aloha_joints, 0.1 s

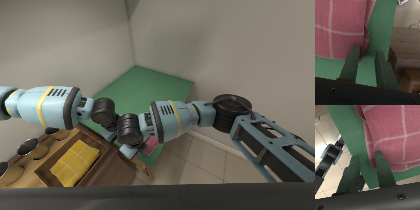R joints 100 1 -95 102 73 -89 50, 344 76 26, 1 -2 -100, 79 -61 2, 25. L joints 122 40 -118 119 87 -60 -51, 402 155 26, -6 -12 -99, -79 61 -3, 25. Torso joints 414. Base. Camera 188 -1 518, 66 -1 -75, -2 -100 0
[2.123, 0.706, -2.068, 2.076, 1.512, -1.056, -0.892, 0.23, 1.746, 0.010, -1.666, 1.783, 1.273, -1.559, 0.874, 0.23, 0.414, 0.000, 0.000, 0.000]

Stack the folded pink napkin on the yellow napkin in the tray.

[2.123, 0.709, -2.072, 2.080, 1.532, -1.076, -0.898, 0.23, 1.731, 0.000, -1.661, 1.788, 1.274, -1.550, 0.888, 0.23, 0.414, 0.000, 0.000, 0.000]
